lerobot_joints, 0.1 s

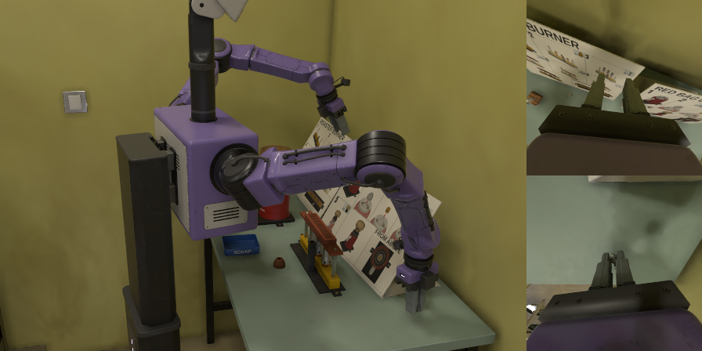R joints 126 48 15 104 94 46 -73, 473 -361 39, 6 -1 -100, 100 8 5, 13. L joints 141 40 40 96 89 65 26, 618 249 320, 47 1 -88, 1 -100 0, 34. Torso joints 839. Base. Camera -335 -1213 814, 39 85 -36, 91 -41 1
{"right_j1.pos": 126.2, "right_j2.pos": 47.6, "right_j3.pos": 14.9, "right_j4.pos": 104.0, "right_j5.pos": 94.4, "right_j6.pos": 45.8, "right_j7.pos": -72.8, "right_grip.pos": 14, "left_j1.pos": 140.6, "left_j2.pos": 40.1, "left_j3.pos": 40.5, "left_j4.pos": 95.8, "left_j5.pos": 88.8, "left_j6.pos": 65.2, "left_j7.pos": 25.9, "left_grip.pos": 36, "t1.pos": 839.3, "forward.pos": 0.0, "left.pos": 0.0, "turn_left.pos": 0.0}

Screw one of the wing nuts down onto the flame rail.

{"right_j1.pos": 137.2, "right_j2.pos": 44.4, "right_j3.pos": 9.2, "right_j4.pos": 118.6, "right_j5.pos": 80.2, "right_j6.pos": 38.5, "right_j7.pos": -51.3, "right_grip.pos": 0, "left_j1.pos": 140.6, "left_j2.pos": 40.1, "left_j3.pos": 40.5, "left_j4.pos": 95.7, "left_j5.pos": 88.9, "left_j6.pos": 65.3, "left_j7.pos": 25.7, "left_grip.pos": 36, "t1.pos": 838.5, "forward.pos": 0.2, "left.pos": 0.0, "turn_left.pos": 0.0}
